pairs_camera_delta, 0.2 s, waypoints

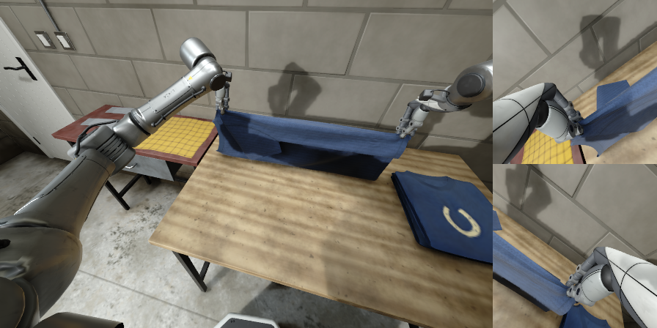R 514 -103 595, 0 72 69, 26 -67 70, 0, tips 17 42 134, 26 55 136, 6 56 136, -11 52 132. L -89 -213 711, 0 72 69, -26 67 -70, 0, tips 17 -39 135, 26 -54 136, 9 -57 136, -11 -52 132. Base. Head 7 44. Camera 584, 0 -72 -69

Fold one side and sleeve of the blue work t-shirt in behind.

R: position x=-2 y=+17 z=+5 thumb thumb_x=+6 thumb_y=+44 thumb_z=-25 index index_x=-8 index_y=-26 index_z=-14 middle middle_x=+0 middle_y=-14 middle_z=-8 ring ring_x=+0 ring_y=+1 ring_z=+0 | L: position x=-3 y=+17 z=+5 rotation rx=-0.1 ry=+0.1 rz=+0.0 grip=-1 thumb thumb_x=+7 thumb_y=-47 thumb_z=-27 index index_x=-8 index_y=+27 index_z=-14 middle middle_x=-4 middle_y=+16 middle_z=-9 ring ring_x=+0 ring_y=+0 ring_z=+0 | base forward=+0 left=+0 turn_left=+0.0
